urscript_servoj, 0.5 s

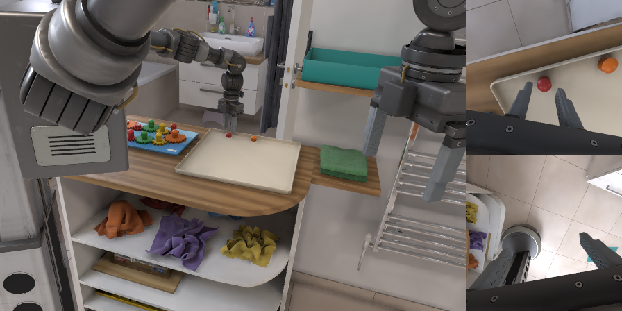R joints -30 137 33 101 -74 37 132, 476 -436 414, 0 0 -100, 0 -100 0, 110. L joints 75 47 -95 39 -72 5 -67, 554 586 48, 0 0 -100, 50 -87 0, 38. Torso joints 791. Base. Camera 140 -755 619, 28 85 -45, 96 -28 6
servoj([-0.5207, 2.3952, 0.5792, 1.7621, -1.2981, 0.6524, 2.3047]) # right
rq_move(0) # right
servoj([1.3087, 0.8214, -1.6516, 0.6854, -1.2616, 0.0954, -1.1643]) # left
rq_move(168) # left
set_torso([0.791])
set_base([0.000, 0.000, 0.0000])

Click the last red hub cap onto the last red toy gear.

servoj([1.2652, 0.7800, -1.6695, 0.6012, -1.2124, 0.1303, -1.1950]) # left
set_base([0.000, 0.000, -0.0003])
